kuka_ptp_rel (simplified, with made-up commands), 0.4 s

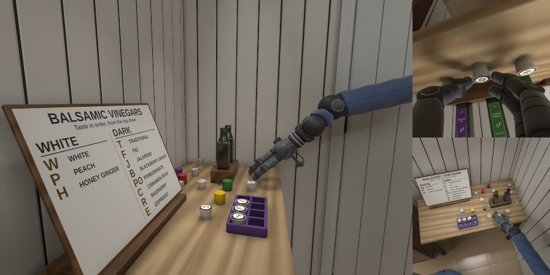R joints 74 67 -93 114 -31 -24 20, 821 -324 872, 64 29 -71, -24 95 18, 32, tips 0 -28 177, 15 28 178, -15 26 178. Torso joints 695. Base. Camera 336 425 1145, 71 -69 -15, -70 -72 0

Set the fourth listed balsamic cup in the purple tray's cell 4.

PTP_REL {A1 1.02, A2 0.34, A3 0.89, A4 0.75, A5 -1.97, A6 0.62, A7 0.89}
GRIP(14.1)
SET_thumb({thumb_x 0.0, thumb_y 6.0, thumb_z -1.6})
SET_index({index_x 0.0, index_y -5.0, index_z -1.6})
SET_middle({middle_x 0.0, middle_y -4.2, middle_z -1.3})
